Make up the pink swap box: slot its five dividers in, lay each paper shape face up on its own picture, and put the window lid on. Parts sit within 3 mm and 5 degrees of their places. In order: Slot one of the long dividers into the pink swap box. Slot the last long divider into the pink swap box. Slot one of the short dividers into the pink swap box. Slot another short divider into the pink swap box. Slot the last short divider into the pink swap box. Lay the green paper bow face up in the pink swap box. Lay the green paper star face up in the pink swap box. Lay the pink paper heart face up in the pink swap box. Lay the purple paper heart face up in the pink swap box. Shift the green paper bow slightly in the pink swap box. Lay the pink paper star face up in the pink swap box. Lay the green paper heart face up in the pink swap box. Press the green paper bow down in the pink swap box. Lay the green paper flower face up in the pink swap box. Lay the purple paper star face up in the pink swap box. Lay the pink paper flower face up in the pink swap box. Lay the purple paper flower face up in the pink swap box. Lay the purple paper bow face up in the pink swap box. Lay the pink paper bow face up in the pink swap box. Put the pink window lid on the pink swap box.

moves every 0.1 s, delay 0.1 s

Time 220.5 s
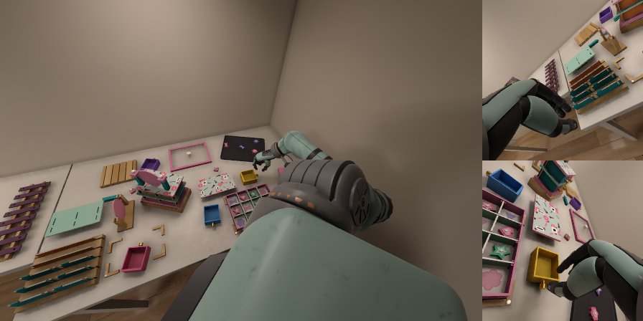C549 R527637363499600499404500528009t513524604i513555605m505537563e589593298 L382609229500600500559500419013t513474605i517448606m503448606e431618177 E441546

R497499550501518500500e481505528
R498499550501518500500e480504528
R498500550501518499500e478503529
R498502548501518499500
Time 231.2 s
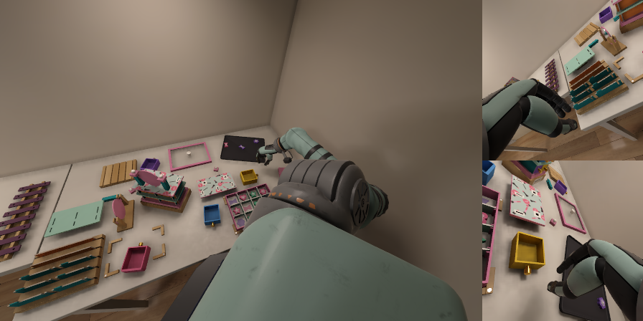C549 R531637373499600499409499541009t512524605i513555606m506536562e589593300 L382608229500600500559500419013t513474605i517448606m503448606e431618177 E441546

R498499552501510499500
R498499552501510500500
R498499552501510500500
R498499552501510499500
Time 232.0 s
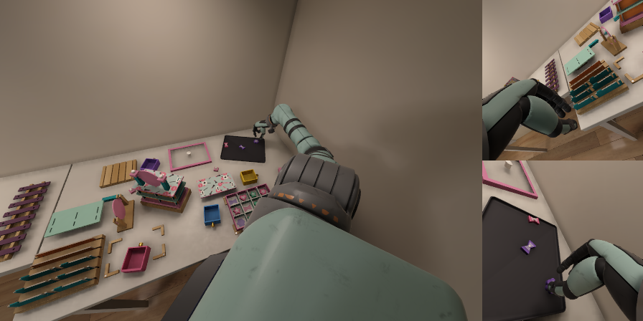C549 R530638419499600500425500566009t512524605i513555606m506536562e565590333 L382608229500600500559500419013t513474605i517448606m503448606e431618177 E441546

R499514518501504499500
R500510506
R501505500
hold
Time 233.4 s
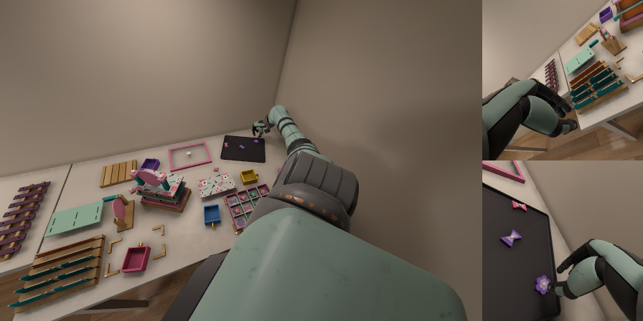C549 R529644426500600500428500569009t512524605i513555606m506536562e554589340 L382608229500600500559500419013t513474605i517448606m503448606e431618177 E441546

R501511499
R501514499
R501514498
R500510498
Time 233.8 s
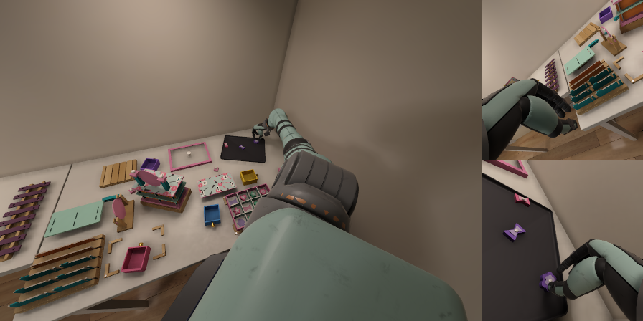C549 R530650426500600500428500569009t512524605i513555606m506536562e550589341 L382608229500600500559500419013t513474605i517448606m503448606e431618177 E441546

R500505499
R500501499
hold
hold
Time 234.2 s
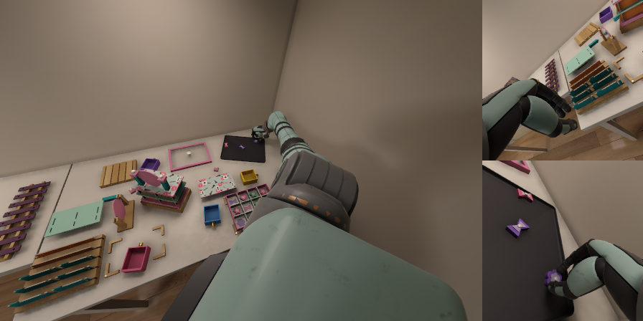C549 R530652426500600500428500569009t512524605i513555606m506536562e548589342 L382608229500600500559500419013t513474605i517448606m503448606e431618177 E441546

Rt500504500i500497500
Rt500506500i500494500
Rt500506500
Rt500507499i501493499
Rt501504499i501496499
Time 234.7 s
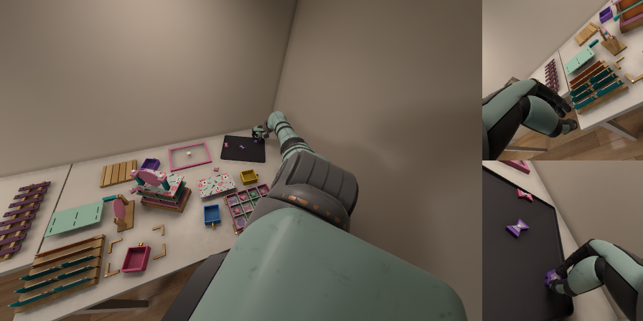C549 R530652426500600501428499569005t512527605i513552606m506536561e548589342 L382609229500600500559500419013t513474605i517448606m503448606e431618177 E441546

Rt501508497i501492497m500500499
Rt502510496i502489496m500500497
R501500498
Rt501511497m500500497
Rm500500497
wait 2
R501496499i501490497m500500497
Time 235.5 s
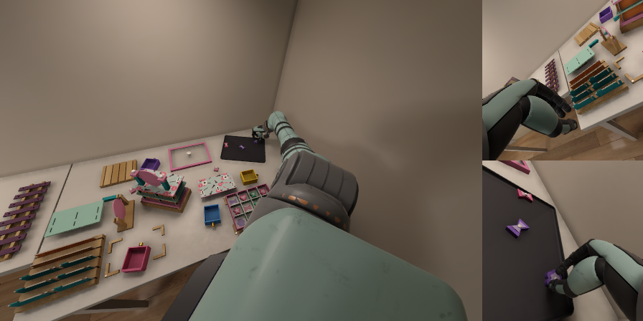C549 R530652426500600501428499569004t512527605i513551606m506537557e549589342 L382608229500600500559500419013t513474605i517448606m503448606e431618177 E441546

R501491499
R500483499t501509497i501491497
R500479498t501506498i501494498m500501499
R500482498m500501501
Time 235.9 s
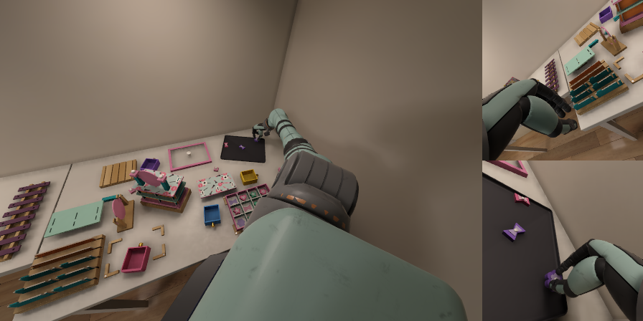C549 R530646426500600500428500569004t512527605i513551606m506537554e552589340 L382608229500600500559500419013t513474605i517448606m503448606e431618177 E441546

R500487498m500500502
R500492499t501506499
R500496499
hold
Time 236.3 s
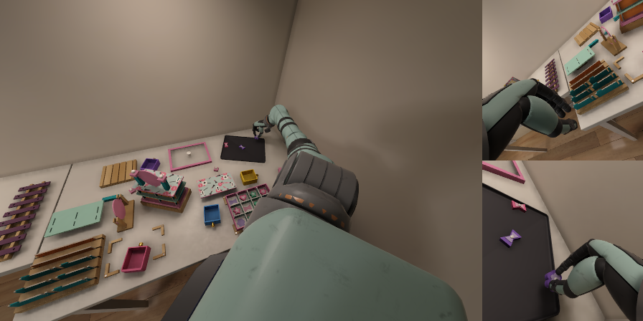C549 R530643426500600500428500569005t512527605i513551605m506537556e554588340 L382608229500600500559500419013t513474605i517448606m503448606e431618177 E441546

hold
R500493494500498500500
R499488489500496500500
R497484481500493500500t501507498i501493498
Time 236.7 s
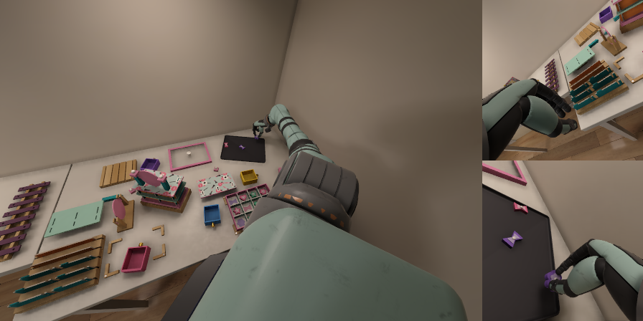C549 R530642425500600500427500568004t512527605i513551605m506537556e555589339 L382608229500600500559500419013t513474605i517448606m503448606e431618177 E441546

R496483472500490500500t501508498
R494489464500487500500t501509498i501492498
R493495458499484501500m500500499
R492497455499483501500t501510497i501490497m500501498
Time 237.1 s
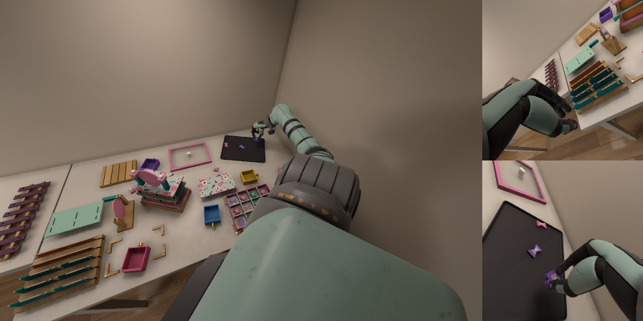C549 R527637410500600501415500552004t512527605i513551606m506537556e568591330 L382608229500600500559500419013t513474605i517448606m503448606e431618177 E441546

R492499454499483500500
R492499454499482500500t502510497m500501498e516507478
R492499454499482501500
R492499455499483501500
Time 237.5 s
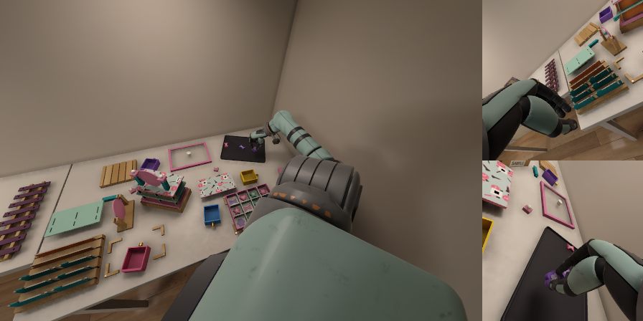C549 R523637392501600501405500531005t512527605i513551606m506538554e574594322 L382608229500600500559500419013t513474605i517448606m503448606e431618177 E441546

R492499455499483501500
R492498454499482501500
R492498454499482500500
R492499454499483500500
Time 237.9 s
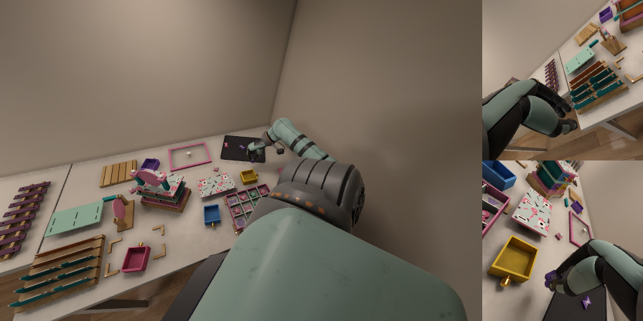C549 R520637373500600501400500505005t512527605i513551606m506538553e581594314 L382608229500600500559500419013t513474605i517448606m503448606e431618177 E441546

R492499454499483501500e508502484
R491499454499483501500e507502485
R491498455500482500500e507499487
R492498455499482500500e506498489
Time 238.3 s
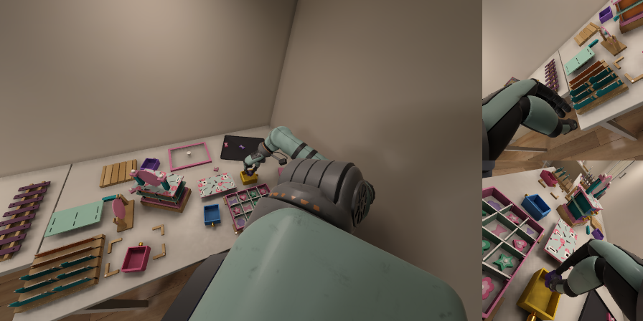C549 R516637353500600501402500480005t512527605i513551606m506538553e585594306 L382608229500600500559500419013t513474605i517448606m503448606e431618177 E441546

R492499455499483500500
R492499454499483500500
R492499454499482500500
R491499455499483501500e502501493
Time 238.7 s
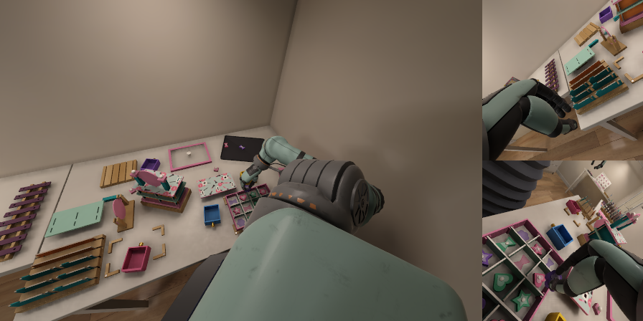C549 R513637333501600501411501455005t512527605i513551606m506538553e588594302 L382609229500600500559500419013t513474605i517448606m503448606e431618177 E441546

R491499455499483501500e500504493
R492500457499484500500
R493503462499486500500
R495510471500488500500
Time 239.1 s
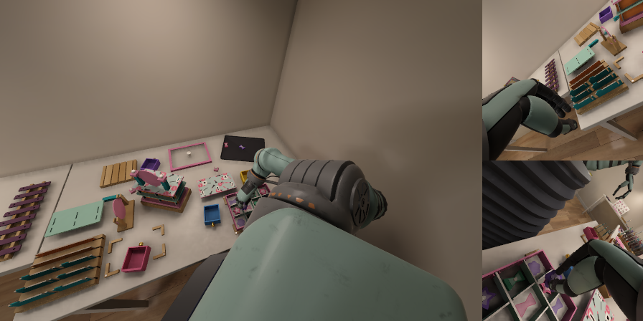C549 R509637315500600500424500435005t512527605i513551606m506538553e589594299 L382609229500600500559500419013t513474605i517448606m503448606e431618177 E441546

R496517480500492500500
R498520488499496500500e493513488
R499519495499498500500e493512488
R500515498
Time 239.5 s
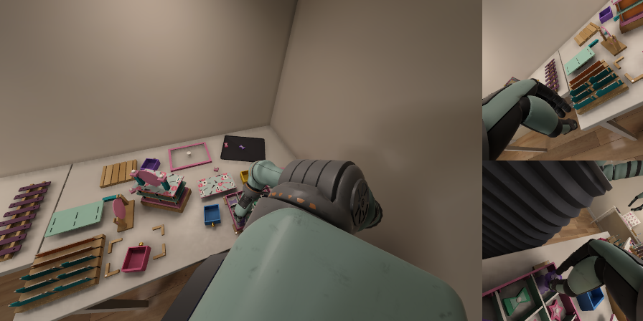C549 R508645307500600500432500427005t512527605i513551606m506538553e586598295 L382609229500600500559500419013t513474605i517448606m503448606e431618177 E441546

R500510499
R500505499
hold
hold
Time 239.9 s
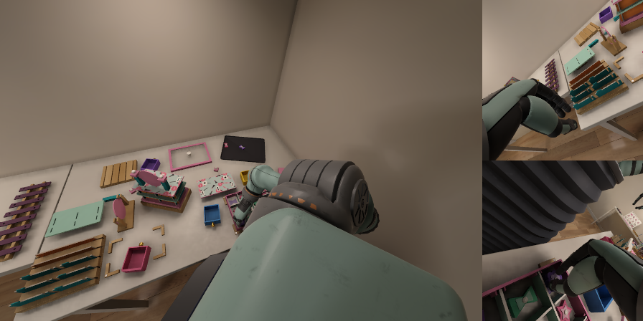C549 R507650307500600500432500427005t512527605i513551606m506538553e585601293 L382609229500600500559500419013t513474605i517448606m503448606e432618178 E441546

hold
hold
hold
R501499501
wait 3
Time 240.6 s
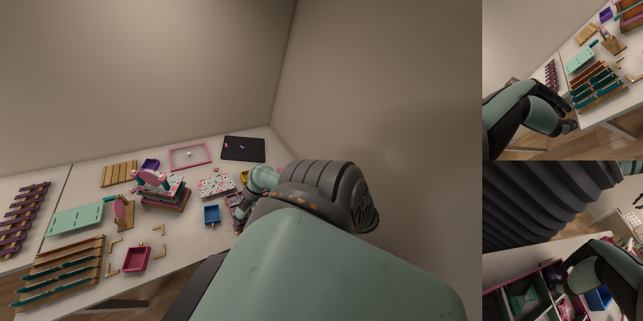C549 R508650307500600500432500427005t512527605i513551606m506538553e585601293 L382609229500600500559500419013t513474605i517448606m503448606e431618177 E441546

R500500499
R500502499
R500502500501499501500
R500502500
Rt501507498i501493498m500499501
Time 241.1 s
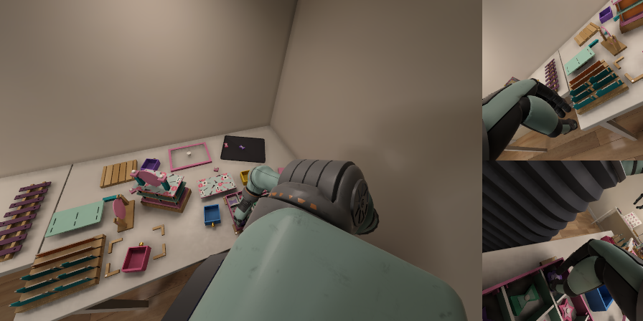C549 R508651307499600500433500426005t512527605i513551606m506538553e584601292 L382609229500600500559500419013t513474605i517448606m503448606e432618177 E441546

Rt501502499i500498499m500499503
Rt501499499i500502499m499499505
Rt501498500m499499507
Ri500502500
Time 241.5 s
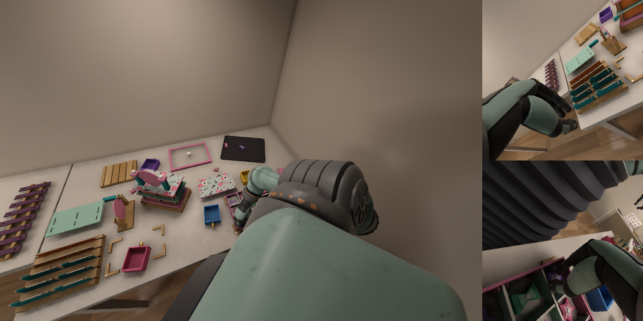C549 R507652307499600500433500426005t512527604i513552605m505537557e584601292 L382609229500600500559500419013t513474605i517448606m503448606e432618177 E441546

R500498499t500499500m500500504
R500494499
R501488499
R501479500
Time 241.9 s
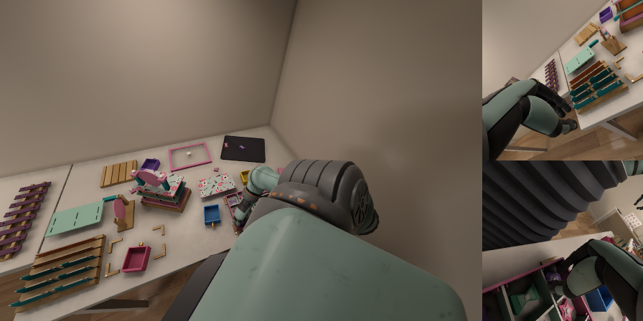C549 R507651307499600500433500426007t513526605i513553605m505536562e584601292 L382609229500600500559500419013t513474605i517448606m503448606e431618177 E441546

R500473502500502500500t500498500i500501500e506490511
R500474507500506500500e505491509
R500478513499510500500t500499500e505492506
R500485519499514500500
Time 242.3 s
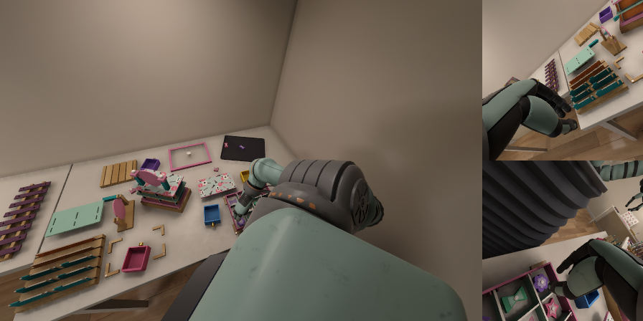C549 R508640309500600501430500429008t513524604i513554605m505537562e587597296 L382609229500600500559500419013t513474605i517448606m503448606e431618177 E441546

R501493524500518500500
R501497525501519500500
R500499525501519500500
R500499526500520500500e497507493
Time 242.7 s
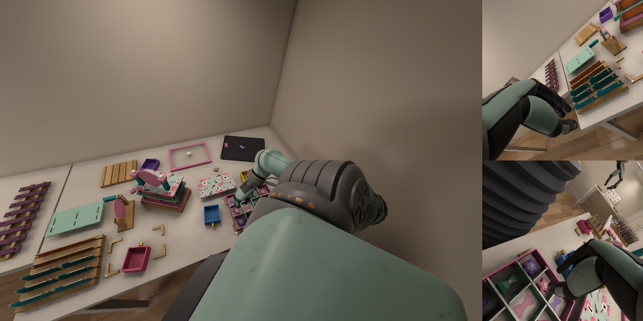C549 R508637320500600500412500452009t513524604i513554605m505537562e588596296 L382609229500600500559500419013t513474605i517448606m503448606e431618177 E441546

R500498526500520500500e496508494
R500499525501519500500
R501499525501519500500
R501498525501519500500
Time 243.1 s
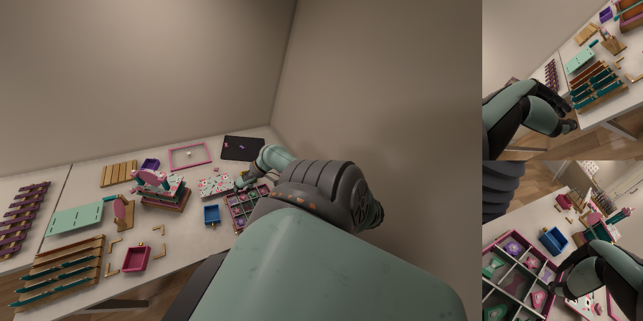C549 R508637331500600500403500477009t513524604i513554605m505537562e587598294 L382609229500600500559500419013t513474605i517448606m503448606e431618177 E441546

R500498525501519500500
R500499525500519500500e492509499
R501499526500519500500e491510500
R500499526501519500500e491509501
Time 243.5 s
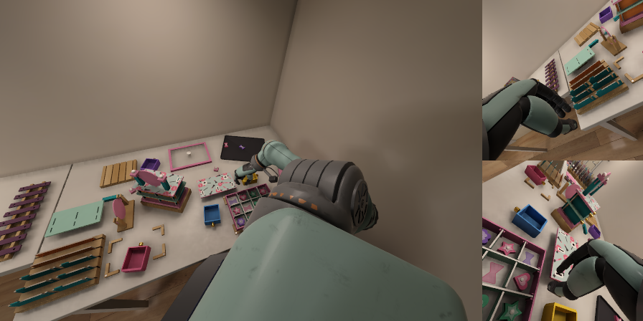C549 R508637342500600500400500506009t513524604i513554605m505537562e584601295 L382609229500600500559500419013t513474605i517448606m503448606e431618177 E441546

R500498523501518500500e492508502
R500498513501511500500
R500498504501504500500
hold
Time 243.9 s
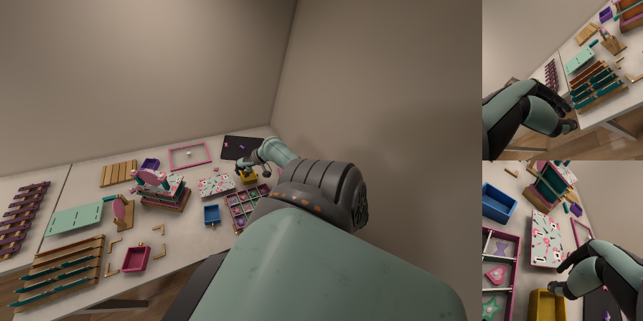C549 R508637352500600500405500530009t513524604i513554605m505537562e581604295 L382608229500600500559500419013t513474605i517448606m503448606e431618177 E441546

hold
hold
hold
R501499498
hold
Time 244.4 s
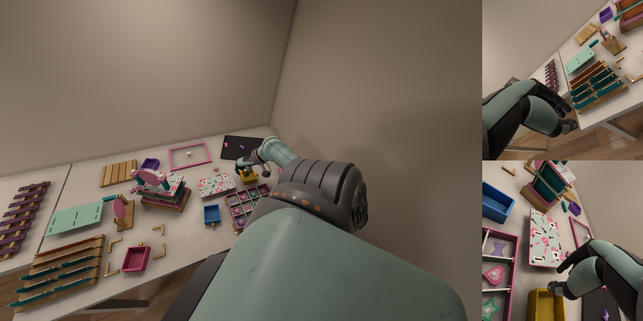C549 R508637352500600500405500531009t513524604i513554605m505537562e581604295 L382608229500600500559500419013t513474605i517448606m503448606e431618177 E441546

hold
hold
R500498511500508500500
R500498522500516500500
R500499525500519500500
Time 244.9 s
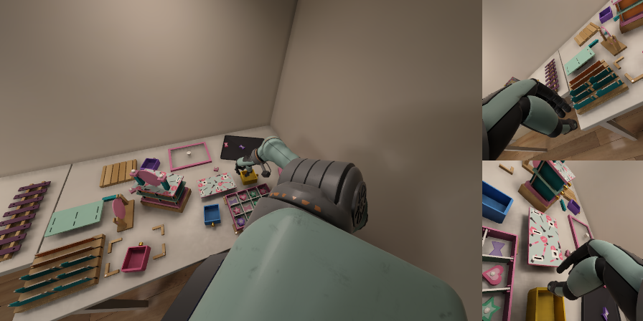C549 R508637354500600500406500535009t513524604i513554605m505537562e580604296 L382608229500600500559500419013t513474605i517448606m503448606e431618177 E441546

R500499526500520500500e485510506
R500498526500520500500e484510506
R501498525501519499500e484509508
R501498525501519499500
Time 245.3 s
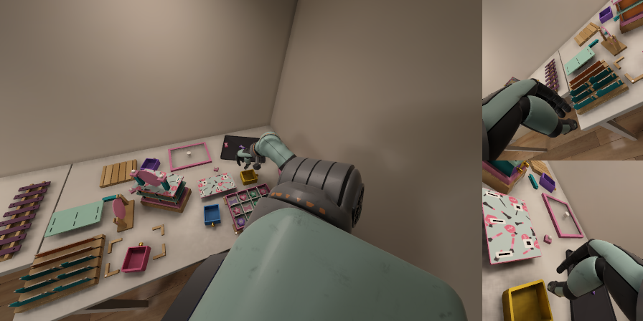C549 R508637366500600500421500561009t513524604i513554605m505537562e574608299 L382609229500600500559500419013t513474605i517448606m503448606e431618177 E441546

R500498525501520500500
R500498525501520500500
R500498525501519500500
R500498525501519500500
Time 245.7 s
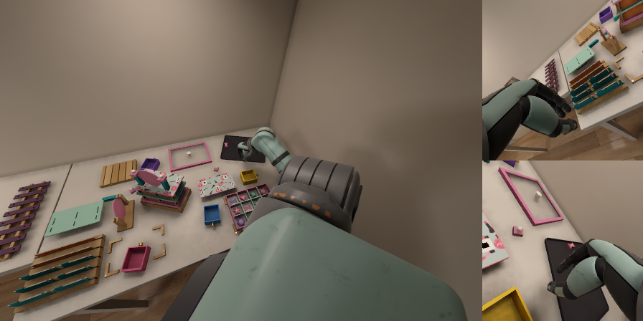C549 R508637377500600500443500582009t513524604i513554605m505537562e567611304 L382608229500600500559500419013t513474605i517448606m503448606e431618177 E441546

R501498525500519500500
R501498525500520499500
R500498525501520499500
R500498525501519500500
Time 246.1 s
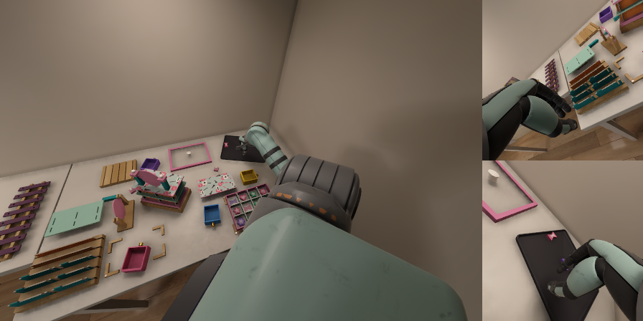C549 R509637389500600499469501595009t513524604i513554605m505537562e557614310 L382608229500600500559500419013t513474605i517448606m503448606e431618177 E441546

R500498525501519500500
R501498525501519499500
R501498525500519499500
R500499525500520500500
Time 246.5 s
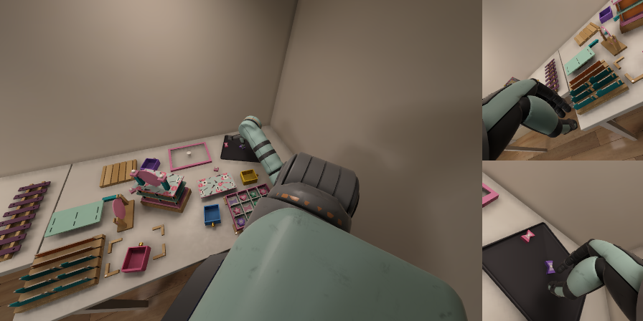C549 R509637400500600500498500600009t513524604i513554605m505537562e546614317 L382608229500600500559500419013t513474605i517448606m503448606e431618177 E441546

R500502524501519500500
R501509519501515499500
R501515513501511499500
R500514507501506500500
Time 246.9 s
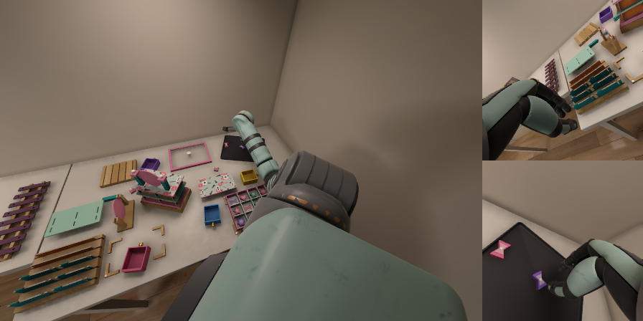C549 R509639411500600499525501597009t513524604i513554605m505537562e536612324 L383608229500600500559500419013t513474605i517448606m503448606e432618177 E441546

R500510502
R501505499
hold
hold
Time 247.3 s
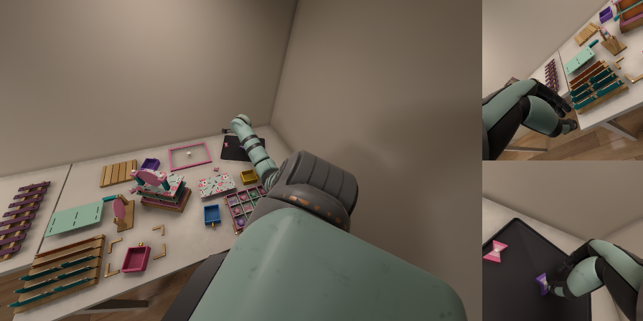C549 R509645413500600500530500595009t513524604i513554605m505537562e535611324 L383608229500600500559500419013t513474605i517448606m503448606e432618177 E441546

hold
R500504498
R501510498
R501513499500501500500
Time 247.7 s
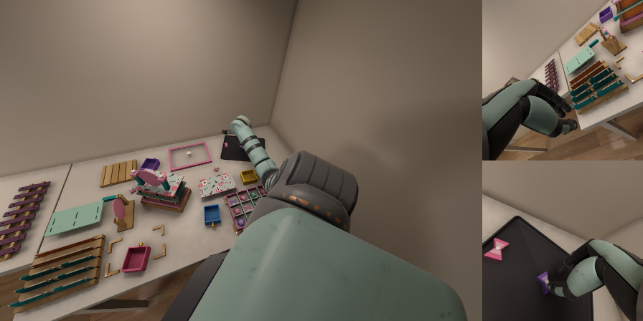C549 R509647413501600500530500595009t513524604i513554605m505537562e535611324 L383608229500600500559500419013t513474605i517448606m503448606e432618177 E441546

R501514499
R500510498
R500506498
hold
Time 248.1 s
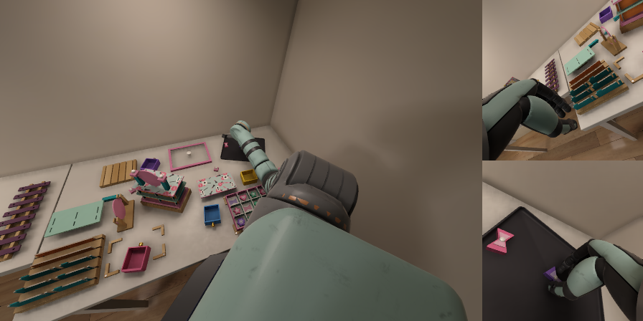C549 R509652413501600500531500595009t513524604i513554605m505537562e535612323 L383608229500600500559500419013t513474605i517448606m503448606e432618177 E441546

hold
R501498499t500503500i500497500
Rt500505500i500495500
Rt500505500i500495500
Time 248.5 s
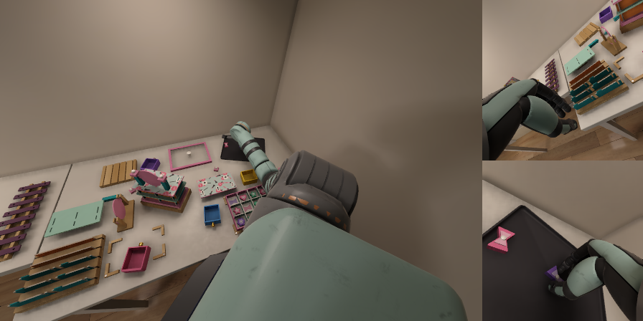C549 R509653413501600500531500595007t513525604i513553605m505537562e535612323 L383608229500600500559500419013t513474605i517448606m503448606e432618177 E441546

Rt500505500i500495500
Rt500504500i501495500
Rt500501500i500498500
Rt501504498i501496498m500500499
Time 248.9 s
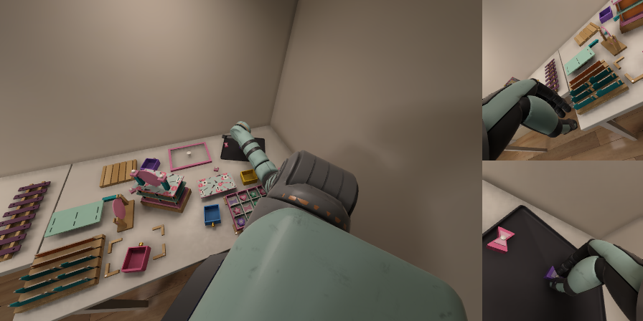C549 R509653413501600500531500595001t513529605i513549606m505537562e535612323 L383608229500600500559500419013t513474605i517448606m503448606e432618177 E441546

Rm500500497
Rt500506498i501494498
Rt500506499m500500497
hold
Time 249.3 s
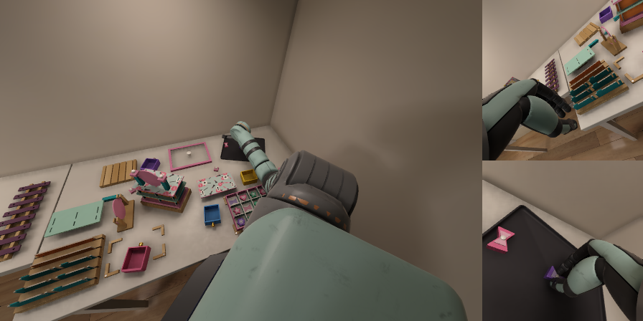C549 R509653413501600500531500595000t513530604i514548605m505537560e535612323 L383608229500600500559500419013t513474605i517448606m503448606e432618177 E441546

Rm500500498
hold
hold
R500494499
R500489499
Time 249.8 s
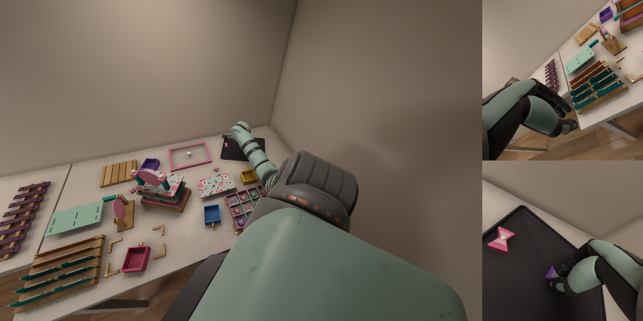C549 R509653413501600500531500595000t513530605i514548605m505537558e535612323 L383608229500600500559500419013t513474605i517448606m503448606e432618177 E441546

R500483499
R500479499
R501482499
R501488499
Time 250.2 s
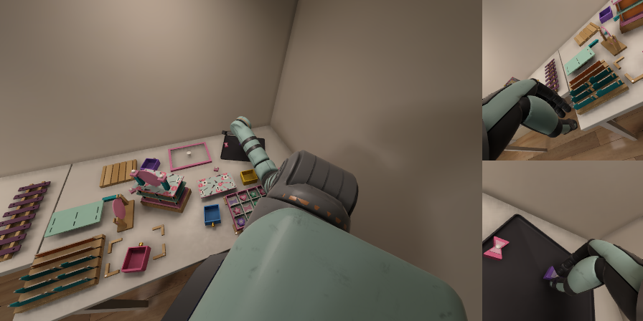C549 R509646413500600500531500595000t513530605i514548605m505537558e535612324 L383608229500600500559500419013t513474605i517448606m503448606e432618177 E441546

R500493499
hold
hold
R500493497500497500500
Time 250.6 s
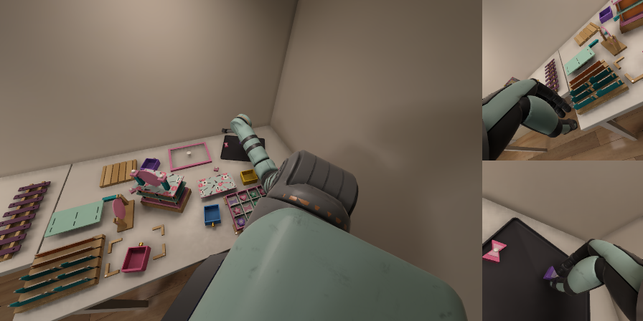C549 R509644413501600500531500595000t513530605i514548605m505537558e534612324 L383608229500600500559500419013t513474605i517448606m503448606e432618177 E441546

R500487494500494500500
R500483490500489501500
R499482486500484501500e518501494
R499487485500482500500e521500494
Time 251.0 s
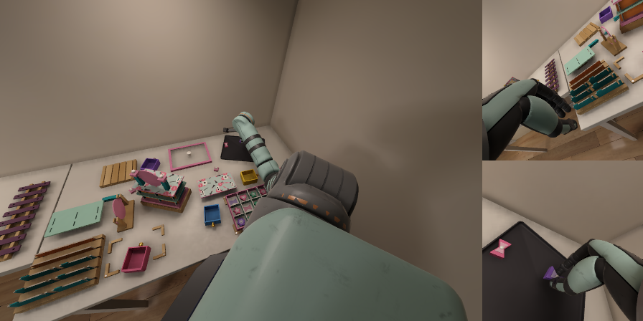C549 R509639410500600500518500598000t513530605i514548605m505537558e537612323 L383608229500600500559500419013t513474605i517448606m503448606e432618177 E441546

R499493485500481500500
R498497485500481500500
R498498484500481500500
R499499484500481500500
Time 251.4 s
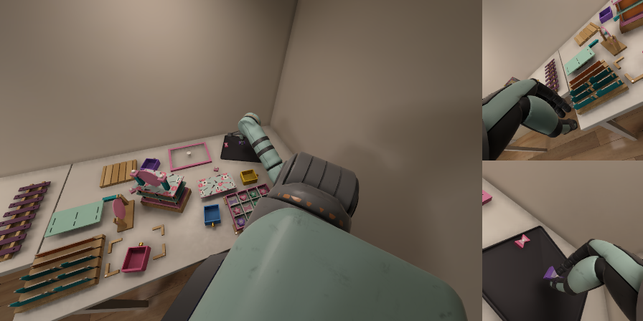C549 R508637404501600500490500599000t513530605i514548605m505537558e546612319 L382608229500600500559500419013t513474605i517448606m503448606e431618177 E441546

R499499485500481501500
R499498485499481501500
R499498484499481500500
R499498484500481500500
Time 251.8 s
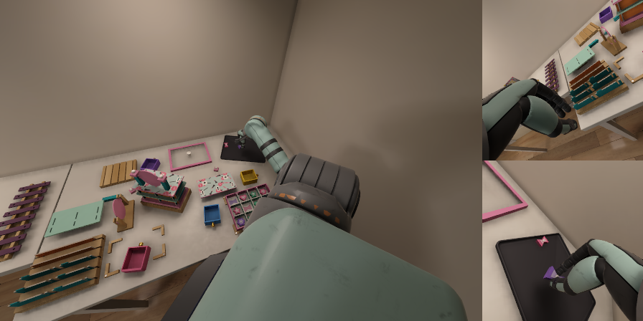C549 R507637396501600500458500591000t513530605i514548605m505537558e557611316 L382608229500600500559500419013t513474605i517448606m503448606e431618177 E441546

R499499484500481501500
R499499485500481501500
R499498485500481500500
R499498484499481500500
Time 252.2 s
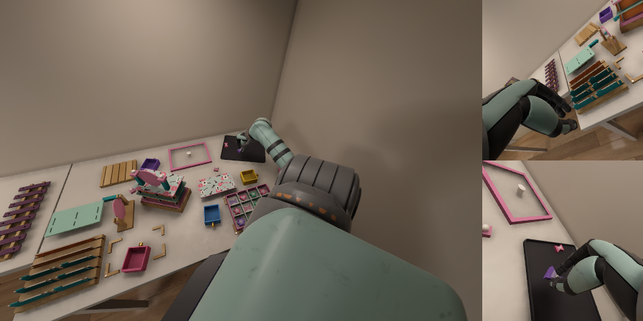C549 R506637391500600501436500577000t513530605i514548605m505537558e562609315 L382609229500600500559500419013t513474605i517448606m503448606e431618177 E441546

R498498484499482500500
R498498485500482500500
R499498485500481500500t502506499e507496499
R499498484500480501500e505496500
